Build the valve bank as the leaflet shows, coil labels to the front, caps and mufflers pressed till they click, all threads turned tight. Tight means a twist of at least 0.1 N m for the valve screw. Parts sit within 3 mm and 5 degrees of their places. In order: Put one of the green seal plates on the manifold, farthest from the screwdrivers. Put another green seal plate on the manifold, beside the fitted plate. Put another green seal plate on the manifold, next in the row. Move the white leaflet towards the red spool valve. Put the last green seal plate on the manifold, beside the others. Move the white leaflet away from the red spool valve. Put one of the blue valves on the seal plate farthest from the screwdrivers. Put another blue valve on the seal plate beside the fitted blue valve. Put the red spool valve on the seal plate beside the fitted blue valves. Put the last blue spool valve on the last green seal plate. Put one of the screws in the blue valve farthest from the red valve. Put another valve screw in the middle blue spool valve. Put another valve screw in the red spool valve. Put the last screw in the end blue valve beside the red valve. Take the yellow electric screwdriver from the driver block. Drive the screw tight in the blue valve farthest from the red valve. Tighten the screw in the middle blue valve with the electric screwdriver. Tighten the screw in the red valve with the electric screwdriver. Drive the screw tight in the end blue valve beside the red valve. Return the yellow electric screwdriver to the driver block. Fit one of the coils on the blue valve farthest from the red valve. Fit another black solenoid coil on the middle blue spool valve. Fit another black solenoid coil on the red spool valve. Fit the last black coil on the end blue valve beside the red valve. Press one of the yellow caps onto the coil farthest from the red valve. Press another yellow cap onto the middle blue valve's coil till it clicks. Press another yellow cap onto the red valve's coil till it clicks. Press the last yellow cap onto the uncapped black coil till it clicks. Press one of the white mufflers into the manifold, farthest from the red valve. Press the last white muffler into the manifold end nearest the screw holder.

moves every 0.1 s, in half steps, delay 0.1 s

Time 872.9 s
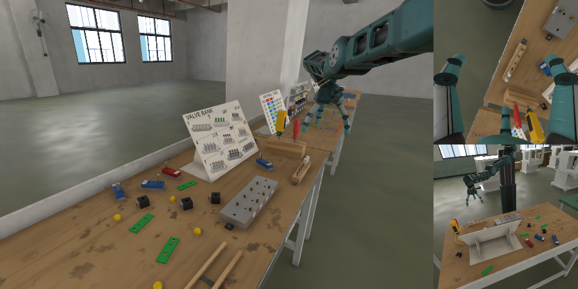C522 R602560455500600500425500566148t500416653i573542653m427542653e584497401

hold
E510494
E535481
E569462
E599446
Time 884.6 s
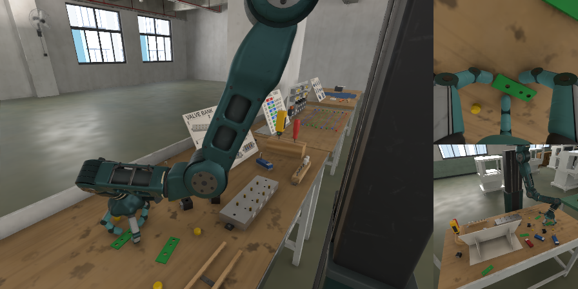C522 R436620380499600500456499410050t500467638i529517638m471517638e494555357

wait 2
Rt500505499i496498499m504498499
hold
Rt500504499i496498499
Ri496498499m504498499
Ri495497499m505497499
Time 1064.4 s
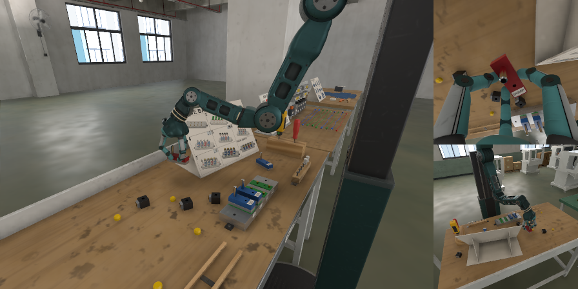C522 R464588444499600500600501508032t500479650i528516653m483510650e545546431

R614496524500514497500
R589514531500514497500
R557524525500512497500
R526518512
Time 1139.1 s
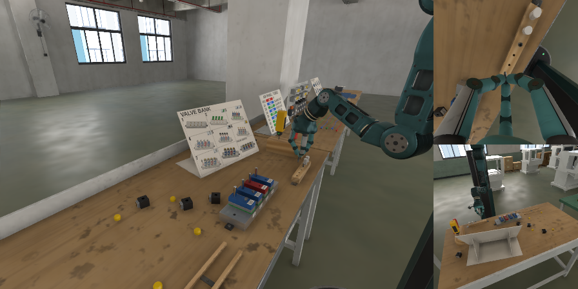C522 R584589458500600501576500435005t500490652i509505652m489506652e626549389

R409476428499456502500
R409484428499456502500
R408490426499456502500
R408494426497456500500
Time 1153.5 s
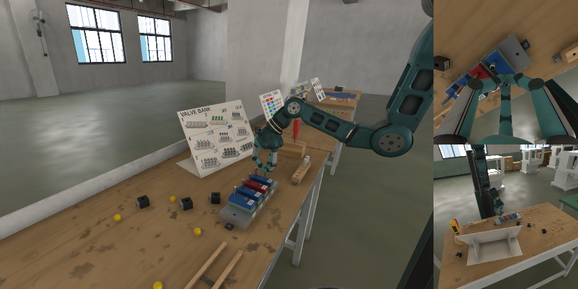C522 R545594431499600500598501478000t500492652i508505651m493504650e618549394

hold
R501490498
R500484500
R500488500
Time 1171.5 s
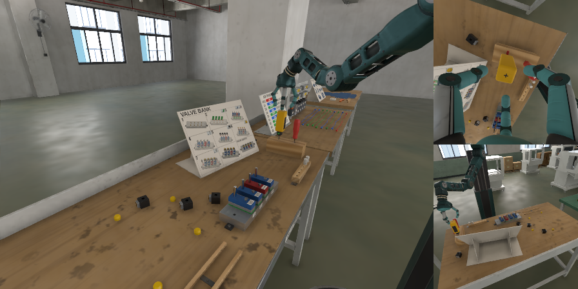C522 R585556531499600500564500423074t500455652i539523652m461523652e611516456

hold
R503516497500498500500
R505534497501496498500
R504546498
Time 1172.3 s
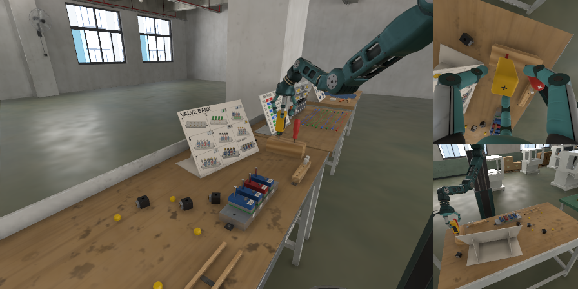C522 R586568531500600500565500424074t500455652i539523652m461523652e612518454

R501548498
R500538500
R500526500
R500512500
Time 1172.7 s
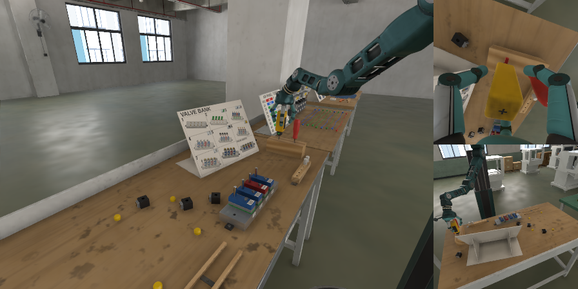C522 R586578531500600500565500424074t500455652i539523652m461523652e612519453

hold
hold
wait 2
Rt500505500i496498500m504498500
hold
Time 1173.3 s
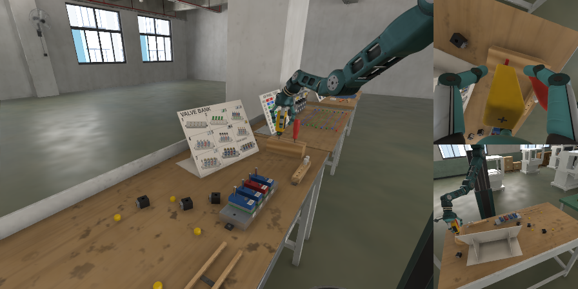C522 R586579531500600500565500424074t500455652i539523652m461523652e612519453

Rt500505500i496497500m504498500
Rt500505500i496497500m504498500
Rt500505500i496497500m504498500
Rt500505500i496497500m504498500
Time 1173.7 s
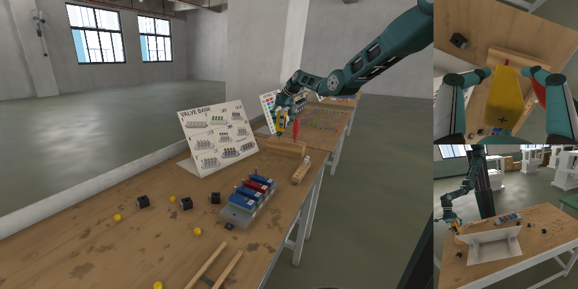C522 R586579531500600500565500424061t500462652i534520653m466520652e612519453

Rt500505500i496497500m504498500
Rt500505500i496497500m504498500
Rt500505500i496497500m504498500
Rt500505500i496497500m504498500
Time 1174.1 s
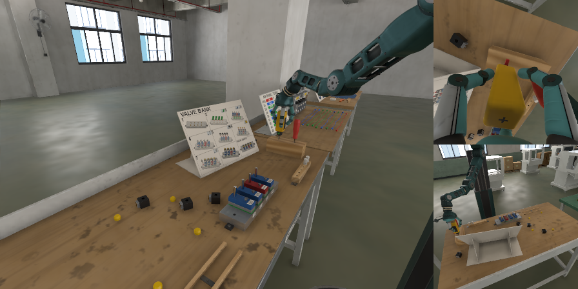C522 R586579531500600500565500424050t500468652i529517653m470517652e612519453

Rt500499500i496497500m504498500
Rt500499500i499500500m504498500
Rt500510497i489494496m510494496
Rt500520493i478487490m521488490
Rt500526489i470482483m529483484
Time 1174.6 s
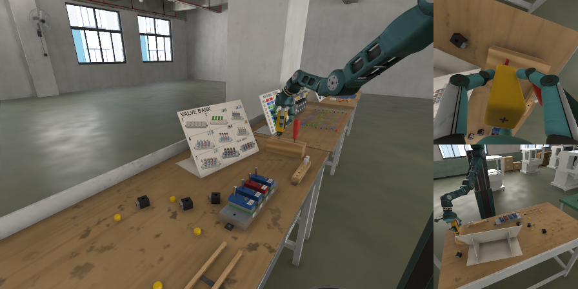C522 R586579531500600500565500424044t500470653i526515653m474515652e612519453

Ri470483483
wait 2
R500476500
R500450500
R499412502
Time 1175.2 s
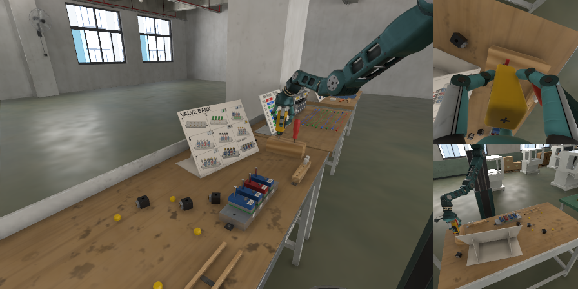C522 R586578531500600500565500424042t500471652i526515652m475515652e612519453

R497390495
R483402464500494500500
R468432430500488500500
R456462404498486499500
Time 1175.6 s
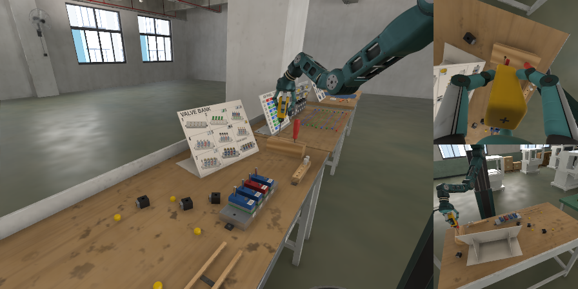C522 R585559528500600501566501425042t500471652i526515652m475515652e611519453

R447478392498484499500
R446488388498480499500i470483483m528485485
R447492389498478499500i470484483m528485485
R447494389497478500500i470484483m528486485
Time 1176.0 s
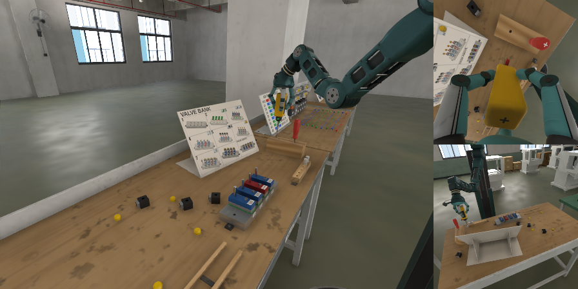C522 R575553507500600501575501434042t500471652i526515652m475515652e607529441

R447494389497478500500i470484483m528486485
R447496389500474500500i470484483m528486485
R446496388500472500500i470484483m528486485
R446498388497472500500i469484483m528486485
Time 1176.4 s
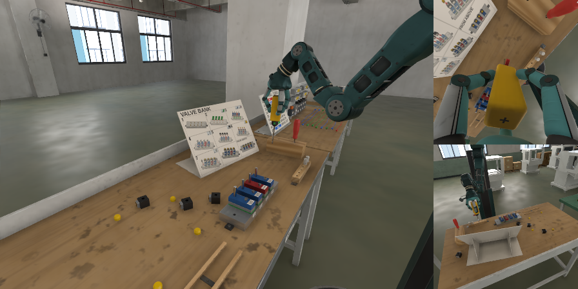C522 R563552483500600502585501448042t500471652i526515652m475515652e603536429

R446498388497470500500i469484483m528486485
R447500389497468500500i469484483m529486485
R447500389498468499500i469484483m529486485
R449502388498466499500i469484483m529486485
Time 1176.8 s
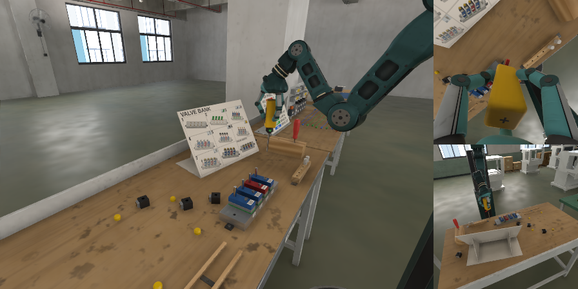C522 R552552460500600501594500467042t500471652i526515652m475515652e600540418

R447502389499466502500i469484483m529486485
R447504389499464502500i469484483m529487485
R447504389497464500500i469484483m529487485
R449508391498464499500i469484483m529487485
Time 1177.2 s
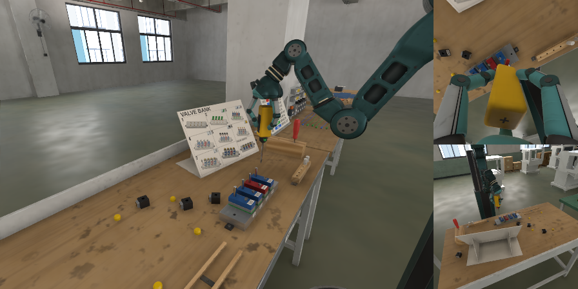C522 R541553436500600502600500492042t500471652i526515652m475515652e597542408

R449510391500464500500i469484483m529487485
R449512391499466502500i469484483m529487485
R452514396497468500500i469485483m529487485
R461518417497474500500i469485483m529487485
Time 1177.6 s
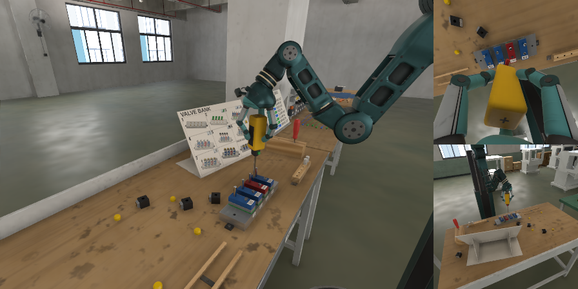C522 R530556412501600502598499518042t500471652i526515652m475515652e593542400

R473522443499484502500i469485483m529487485
R486520473499492502500i469485483m529487485
R497516492i469485483m529488485
R502508501i469485483m529488485
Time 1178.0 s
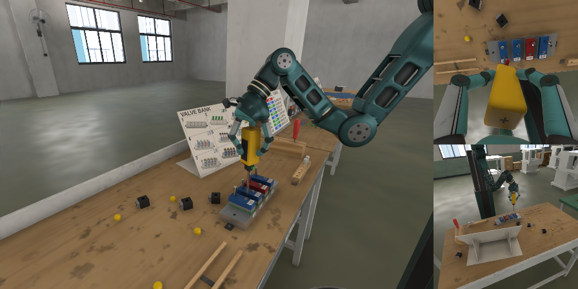C522 R523560399501600501595499532042t500471652i526515652m475515652e592542395

Ri469485483m529488485
Ri469485483m529488485
Ri469485483m529488485
Ri469485483m529488485
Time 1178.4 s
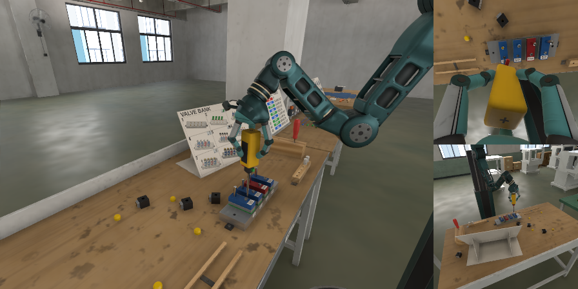C522 R523562399501600501595499532042t500471652i526515652m475515652e592542395

Ri469485483m529488485
Ri469485483m529488485
Ri469485483m529488485
R500498500i469485483m530488485
Ri468485482m530489485
Ri468485482m530489485
R500500500502500501500i468485482m530489485
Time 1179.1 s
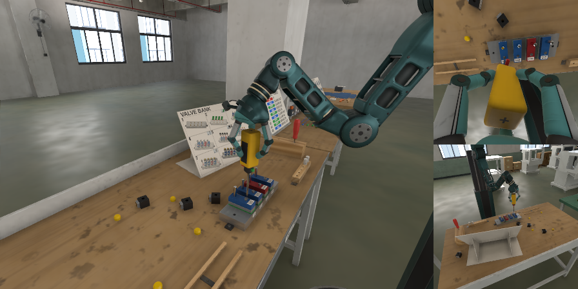C522 R523562399501600501595499532042t500471652i526515652m475515652e592542395

R500504500i468485482m530489485
R501506498500500503500i468485482m530489485
R501504498500500503500i468485482m530489485
Ri468485482m530489485
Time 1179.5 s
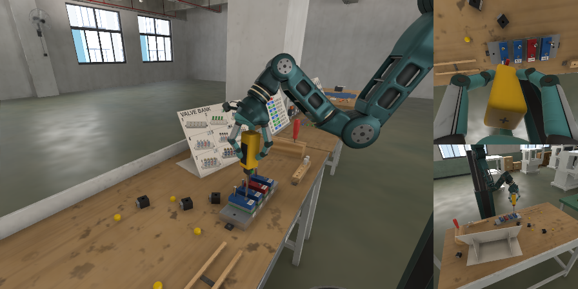C522 R523563399499600501595500532042t500471652i526515652m475515652e594543395

Ri468485482m530489485
Rt500523489i468485482m530489485
Ri468485482m530489485
Ri468485482m530489485
Ri468486482m530489485
R500500500t500523490i468486483m530489485
R500504500i468486483m530489485
R502508501i468486483m530489485
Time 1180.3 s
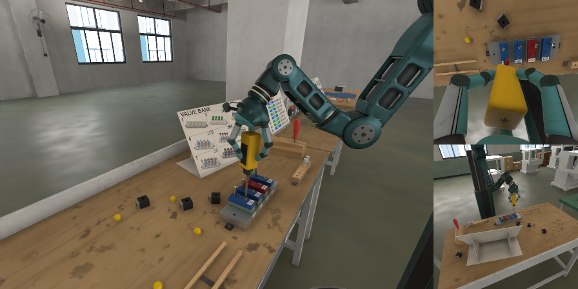C522 R523563399499600502595501532042t500472652i526515652m475515652e594543394

R502508501i468486482m530489485
R500506500i468486482m530489485
R500508500i468486483m530489485
R500510500i469486483m530489485
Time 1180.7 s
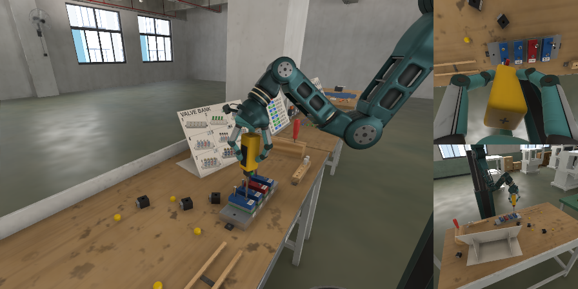C522 R523565399499600502595501532042t500472652i526515652m475515652e595543394

R500512500i469486483m530490485
R500514500i469486484m530490486
Rt500522490i469486484m530490486
R500514500i469486484m530490486
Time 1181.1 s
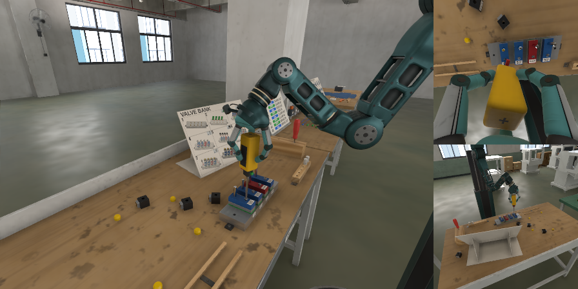C522 R523565399498600502595501532042t500472652i526515652m475515651e595543394

R500516500i469486483m530490486
Ri469486483m530490486
R503514500501502498500i469486483m530490486
Ri469487484m530490486
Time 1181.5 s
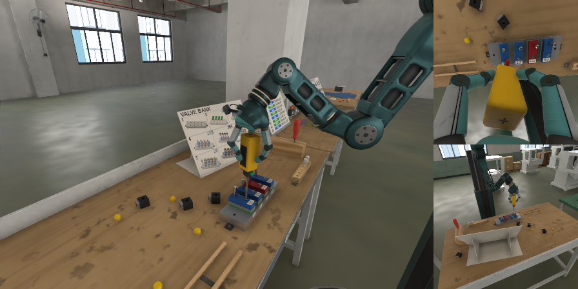C522 R523565399498600502595501532042t500472652i526515652m475515651e595543394

R500514500i469487484m530490486
Ri469487484m530490486
R500516500i469487484m530490486
Ri469487483m530490486
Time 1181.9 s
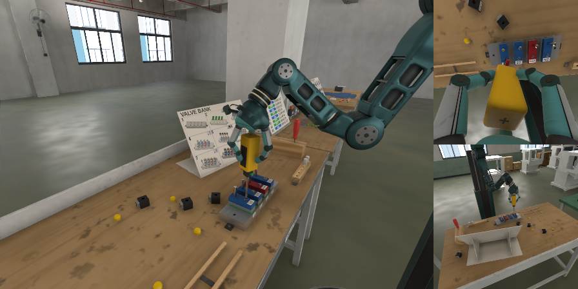C522 R523565399498600502595501531042t500472652i526515652m475515651e595544394

Ri469487483m530491486
Ri469487483m530491486
Ri469487484m530491487
Ri469487484m530491486
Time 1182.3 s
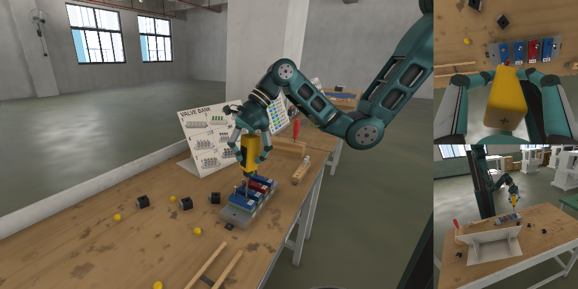C522 R523565399498600502595501531042t500472652i526515652m475515651e595544394

R502514501i469487484m530491486
Ri469487484m530491486
R500514500i468487484m530491487
R500516500i468487484m530491487
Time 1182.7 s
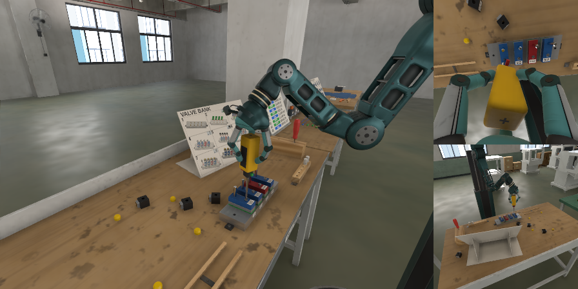C522 R523566399498600502595501531042t500472652i526515652m475515651e596544394

Ri468487484m530491487
R502516501500502497500i468487484m530491487
Ri468487484m530491487
R497500500500500500500i468487484m530491487
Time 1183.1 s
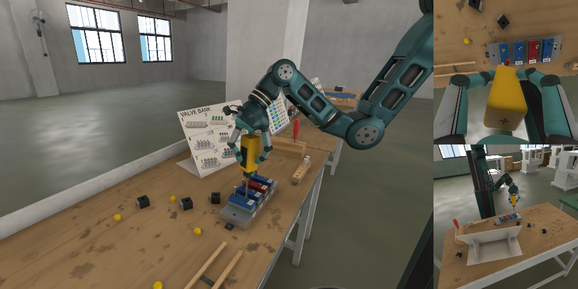C522 R523566399498600502595501532042t500471652i526515652m475514651e596544394

Ri468487484m530491487
Ri468487483m530491486
Ri468487483m530491486
Ri468487483m530492486
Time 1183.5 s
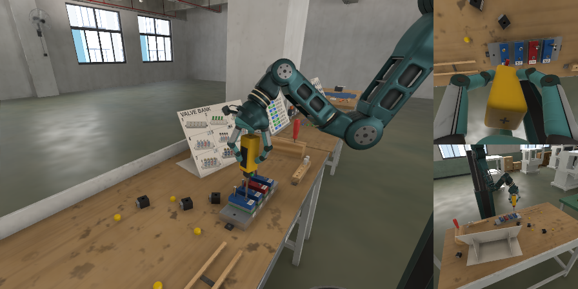C522 R523566399498600502594501534042t500472652i526515652m475514651e595544394

R499500502t500521491i468487484m530492487
R499496502500502500500i468487484m530492487
R499492502500500500500i468487483m530492486
R499484502i467486482m530492486
R499476502500502503500i467486482m530492486
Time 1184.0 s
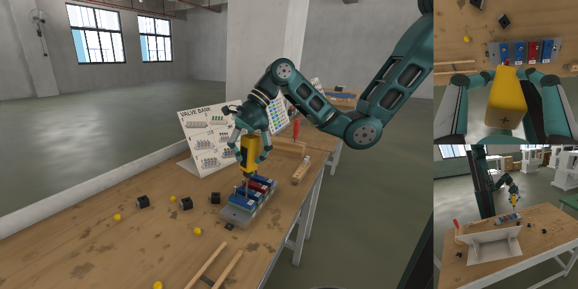C522 R523565399499600502594500535042t500472652i526515652m475515651e595544395

R499466502i466486482m530492486
R502458501t500524490i471483484m527484485
R505450507
R523468517501504498500
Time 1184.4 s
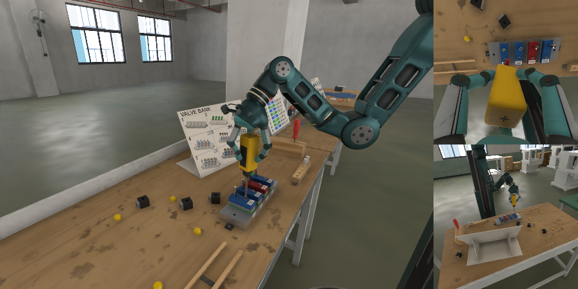C522 R522562399497600502594502535042t500472652i526515653m475515652e593543395

R533492536500506497500
R537504550500506497500
R529514543500506497500
R519520527
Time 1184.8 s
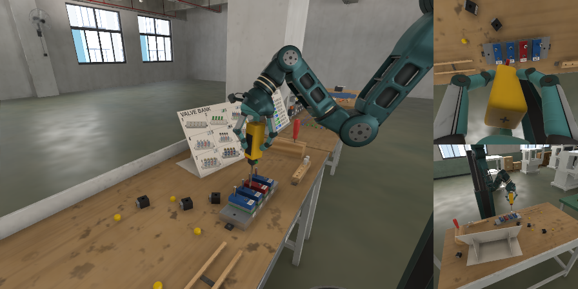C522 R528558406498600502595501532042t500472652i526515653m475515652e595543397

R512518510
R506510502
R501504498
hold
